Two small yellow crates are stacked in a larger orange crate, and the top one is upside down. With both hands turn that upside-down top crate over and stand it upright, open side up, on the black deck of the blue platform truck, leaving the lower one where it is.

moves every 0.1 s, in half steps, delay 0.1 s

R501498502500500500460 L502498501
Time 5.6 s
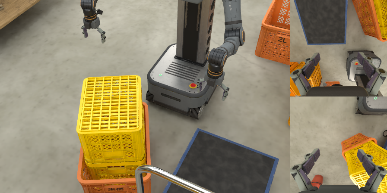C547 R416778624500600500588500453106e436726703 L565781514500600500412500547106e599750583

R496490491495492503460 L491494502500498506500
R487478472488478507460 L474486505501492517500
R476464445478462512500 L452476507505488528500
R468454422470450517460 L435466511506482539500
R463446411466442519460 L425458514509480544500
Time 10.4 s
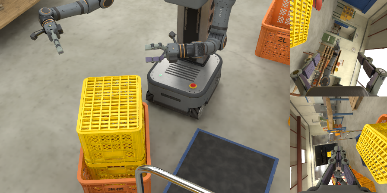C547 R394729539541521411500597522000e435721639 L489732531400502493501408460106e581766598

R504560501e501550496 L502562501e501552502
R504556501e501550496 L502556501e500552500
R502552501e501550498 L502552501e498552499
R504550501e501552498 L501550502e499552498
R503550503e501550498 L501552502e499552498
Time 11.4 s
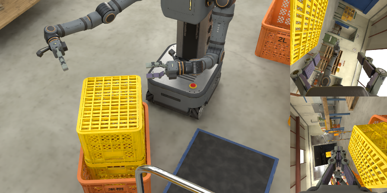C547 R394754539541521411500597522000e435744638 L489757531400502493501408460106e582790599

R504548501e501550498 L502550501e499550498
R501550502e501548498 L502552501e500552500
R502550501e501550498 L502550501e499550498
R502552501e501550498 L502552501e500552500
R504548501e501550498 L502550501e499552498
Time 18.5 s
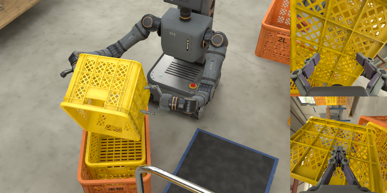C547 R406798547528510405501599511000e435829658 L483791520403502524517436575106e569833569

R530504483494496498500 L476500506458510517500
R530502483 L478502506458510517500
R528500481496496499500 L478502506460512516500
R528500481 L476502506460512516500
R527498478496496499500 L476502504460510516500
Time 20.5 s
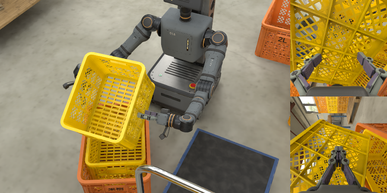C547 R405812537517506402501600506000e442836653 L481806509407507536530569566106e566819561

R522532479496496499500 L470554496461494514500
R522536479496496499500 L470556496461492512500
R524536480496496499500 L472554496464490511500
R526534480497496497500 L473550499468490510500
R525534484 L474548503481492507500
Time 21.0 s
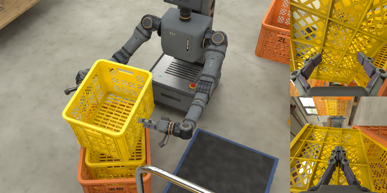C547 R404823534514505401501600505000e445839652 L480819505405508530520589540106e566821562

R526538489 L475546509
R525534491 L474538511
R524524490 L476526512502498499500
R516508494 L485510508
R507498504 L503504505
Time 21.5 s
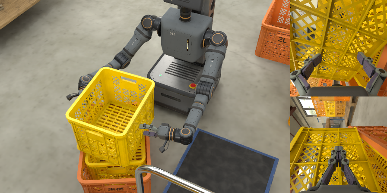C547 R404832534513505401501600505000e447841653 L480830504404508527516593532106e566823563

R490494535 L537502508
R476494562 L568500515
R473496559 L567498514
R487498532 L537498510
R496498507 L509498505
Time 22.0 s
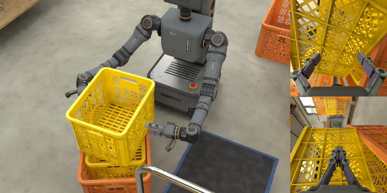C547 R401832542516504401502600504000e444841659 L489831506404508526517593533106e573831567

hold
hold
hold
hold
hold
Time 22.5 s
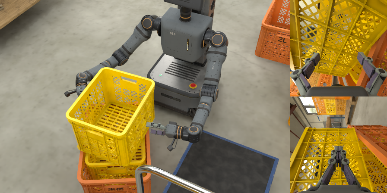C547 R401833542516504401502600504000e444841660 L490831506404508526516593533106e574832567

R498498499
hold
hold
hold
R502490501500498500500 L506482485506494487460
R502484501500496500500 L510464472513488475460
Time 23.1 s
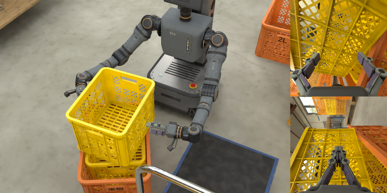C547 R400833542516504401502600504000e444840659 L490831506404508526516593533106e574832567

R501474502499494502500 L511444461522478458460
R499472502499494502500 L504438462529470450500
R499468502499492502500 L498436464530464446460
R502466501500492500500 L492438469531460448468
R502466501500490500500 L489442472532456451500
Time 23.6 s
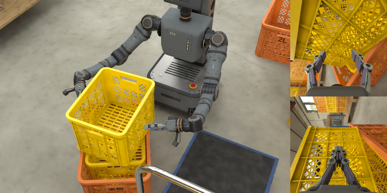C547 R400828542520504402501600504000e442838658 L491820499407533514535578552071e573826563

R502466501498492499500 L491440475532452453500
R502468501498490499500 L491436479531450455500
R504466501498492499500 L495434482529448456500
R503466503499490502500 L499430487528444460500
R503464503499490502500 L503426490527442462500
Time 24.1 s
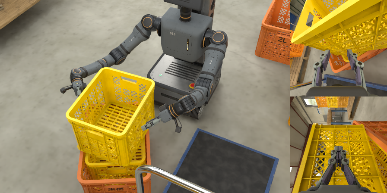C547 R401821542527503404501600503000e440835655 L489807493423563495534548581053e563811560

R501462502499490502500 L509422496525440463500
R502460501498490499500 L512420501524440465500
R503460503498490499500 L518422509523438469500
R503462503500490500500 L519426514522434475500
R503462503500492500500 L516438517518432480500
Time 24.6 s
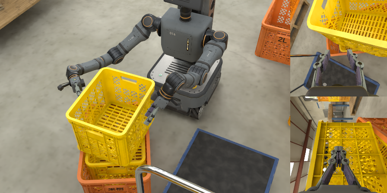C547 R401814543535502406501600502000e438830652 L491791492449584480501523597053e553789561

R503464503500492500500 L511448520517430484500
R503466503498492501500 L502464523515430492500
R503468503498492501500 L491476526513428497500
R504472501499494502500 L479490530510428503500
R504474501500494500500 L470498533509428507500
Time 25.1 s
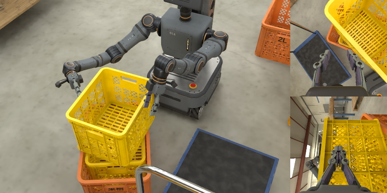C547 R401806543541501409500600502000e436825649 L492780496472592471452513587053e547775566

R504476501500494500500 L460506539505428512500
R503478503 L456512540504430516500
R503482503500496500500 L459514536502440515500
R503486503 L467512530503456513500
R502490501 L482506520500474508500
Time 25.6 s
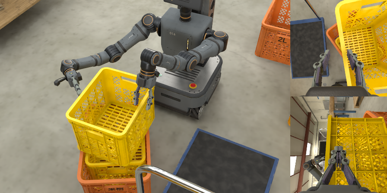C547 R402802543544501410500600502000e435822647 L483782504482591463413503550053e539777572

L493502510
hold
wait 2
L502498501
hold
hold
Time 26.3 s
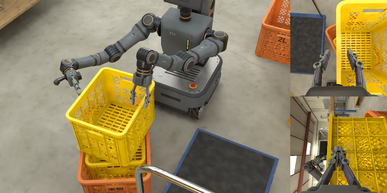C547 R402801543545501411501600502000e435821646 L480783506484591461408500539053e537779574

R504498501
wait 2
R502496501
hold
L502504501
R511496497 L501528498
R519496493 L498558493
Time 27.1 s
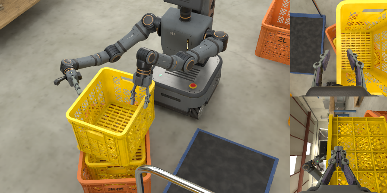C547 R402801543545501411500600502000e435822646 L480783506483591461408500539053e537779574

R525498491 L496580491
R525498491 L496582491
L499556496
hold
hold
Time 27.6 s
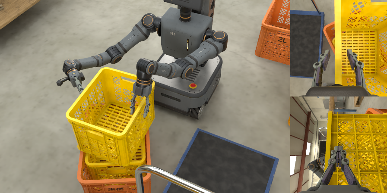C547 R406801542545501411500600502000e436824647 L479798504483591461408500540053e536792574

L502496501500500500460
R502496501 L502498501500500500460
L502498499500500500460
L502498501500500500460
L502498501500500500460
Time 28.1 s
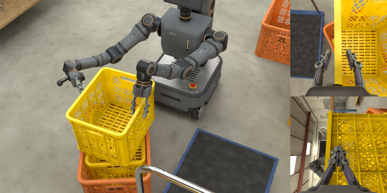C547 R406801542545501411501600502000e436824647 L479798504484591461408500540043e536792574

L502498501499500502470
hold
hold
R504498499 L502498501500500500500
R515498492 L495498503
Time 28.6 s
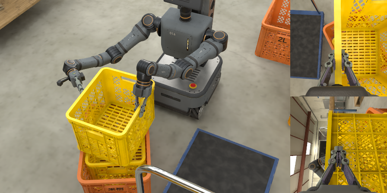C547 R406801542545501411500600502000e436824646 L479798504483591461408500540011e536792574

R527498487 L490498506
R525498486 L490498507
hold
hold
hold
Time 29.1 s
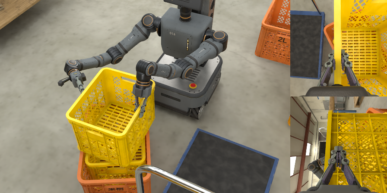C547 R408801541543501410500600502000e437826647 L480798504485591460408502540011e536792574

R519482491 L487484511
R519468491 L487468511
R519450491 L487450511
R521440493 L488440513
R520452495 L488454513
hold
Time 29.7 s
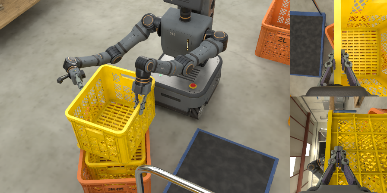C547 R408795540543503410500600503000e436823645 L480792503486591461408502539011e537785574

hold
hold
hold
R540488484 L504490499501502504500
R562486472496494499500 L526488482501506504500
R598484455496492501500 L557486460501508504500
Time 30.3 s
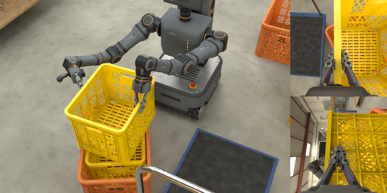C547 R408793540543502410500600503000e436823645 L480791503485591461408502540011e537783573

R619482444496490501500 L575484446503510505500
R635480440496488501500 L589482440501510504500
R639478439496486499500 L595482441503508505500
R639478439496486499500 L598480446501508504500
R639478439496484499500 L599480449
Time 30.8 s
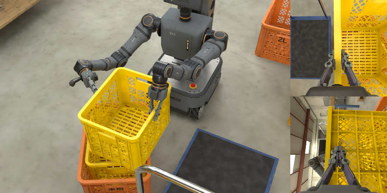C547 R429792530547502412499600502000e445829638 L499789489482591462411502545011e547785565

R641478440498484499500 L601478451501506504500
R641478442499484498500 L600480453
R641478442499484498500 L602480456
R640478444499482498500 L603480460
R640478444501480498500 L606480463
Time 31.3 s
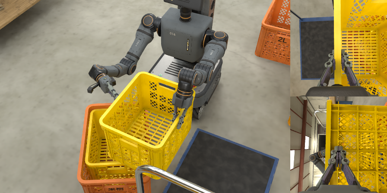C547 R456789518555502417500600502000e460831626 L525787476481591463412502548011e561784557

R640480444501480496500 L607482466
R640484444504480495500 L606484469
R640488446504478493500 L608488472501498504500
R639494448506476493500 L608492476501496504500
R639502449507474491500 L609500481501496504500
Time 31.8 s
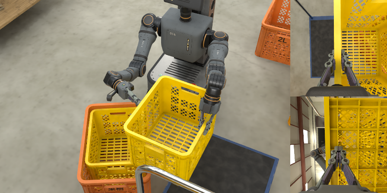C547 R483787507566503425501600504000e475825614 L553785466481591462412501548011e576780552

R638514453511474491500 L607512488501494502500
R632526460514472487500 L603526496501492502500
R618550471521472485500 L591552509501492502500
R602572485524474482500 L573572520501492504500
R576594503528478481500 L547596534503494503500
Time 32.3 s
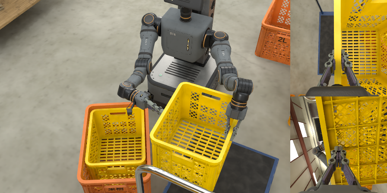C547 R509793498580504441506599514000e483814607 L580791462483590461409502543011e591786551

R553604517528482481500 L519608543
R534606528528488483500 L495612548
R520604533525492484500 L481608547
R514590533522496488500 L471594544
R511574528518498488500 L469578537
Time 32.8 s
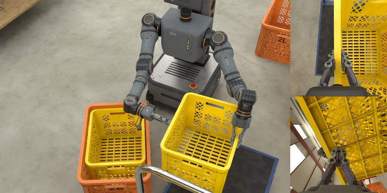C547 R516818502587505452515592536000e485819609 L589815468484590459408501539011e607812556

R513558520 L471562529
R518548509506500493500 L476552518
R520536502 L480538513
R519524497 L483526508501502502500
R511510497500502500500 L493510502
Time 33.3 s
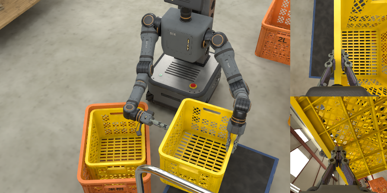C547 R514834507588505453519588544000e484826612 L587831473484591461408501540011e613821562

R504502495 L508500494
R487496494499504502500 L525492484502502501500
R468494495499506504500 L543486473501502498500
R449490496498508508500 L555484466499502496500
R441480496495508509500 L556482464497504495500
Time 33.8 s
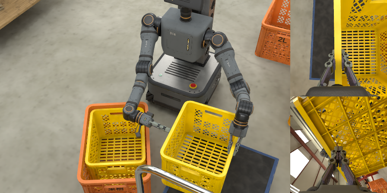C547 R512835506587506451519588544000e483825612 L590832470483591461409500542011e613820561

R440468493492508508500 L551482466
R443462495490508507500 L545486467498504499500
R448456494490508507500 L540488468
R452452495489508509500 L539490471498502499500
R454448495489506509500 L536492475498502499500
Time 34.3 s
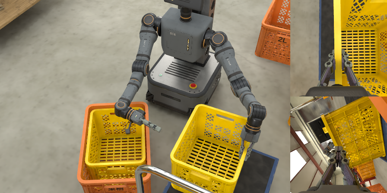C547 R500830504583508445516591538000e478823612 L601831462483591462411502545011e612812558

R457444496487506509500 L536494477498502501500
R461442497488506507500 L531500479499502502500
R463442498488506507500 L530502481499500504500
R471448500490504507500 L525500486
R479460500492504506500 L519496491
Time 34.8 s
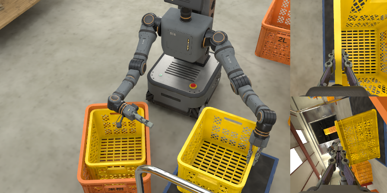C547 R490818502580509441511595529000e473820612 L609832456481591463412500547011e610803555

R489478501 L512496495
hold
L502496501500500500500
R499496502
hold
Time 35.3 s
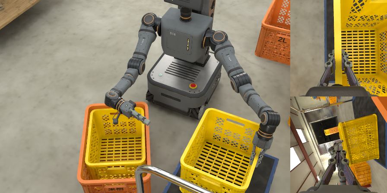C547 R487813502579509439509596526000e472819612 L612832455480591463411500546011e610800554

hold
hold
hold
R499498504
hold
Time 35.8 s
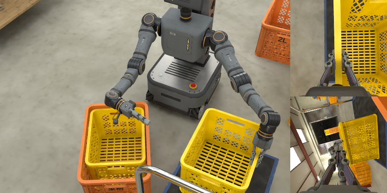C547 R487813502579509439509596526000e472818612 L612832455480591463411500546011e610800554

R497498503
hold
hold
hold
R501496502500500500540 L499500502500500500540
R501496502500500500540 L499500502500500500540
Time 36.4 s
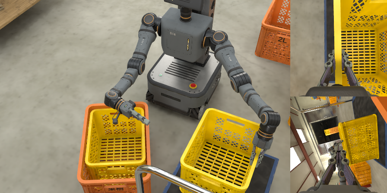C547 R487813502579509439509596526000e472818612 L612832455480591463411500546011e610800554

R501498502500500500540 L499500502500500500540
R499498502500500500540 L499498504500500500540
R499498502498500499540 L499496504500500500540
R499496502498500499540 L499496502500500500534
R499498502500500500540 L499496502
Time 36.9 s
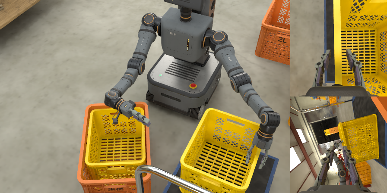C547 R487813502579509439509596526032e472819612 L612833455480591463411500546054e610800554

R499498502500500500528
hold
hold
L501490504
L506458514
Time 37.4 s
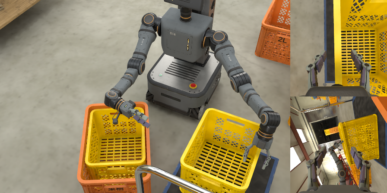C547 R487813502579509439509596525074e472818612 L612833455480591463411499546074e610799554

L512418524
L516388531
L516382533
L515382535500500500500
L516388533
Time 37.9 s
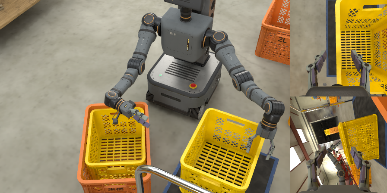C547 R487813502579509439509596525074e472818612 L614816459480591463411500546074e612796554

L510420524
L504460514
hold
hold
hold
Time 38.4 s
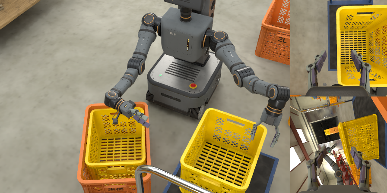C547 R487813502579509439509596525074e472818612 L616802463480591463411500546074e612790554

hold
L499496502
hold
hold
hold
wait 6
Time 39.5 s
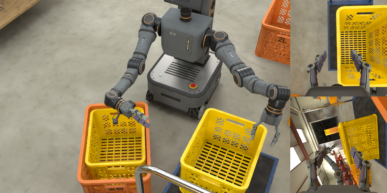C547 R487813502579509439509596525074e472818612 L616802463480591463411500546074e612790554

hold
hold
hold
hold
hold
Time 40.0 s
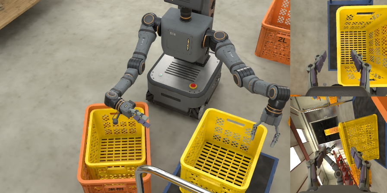C547 R487813502579509439509596525074e472818612 L616802463480591463411500546074e612790554

done
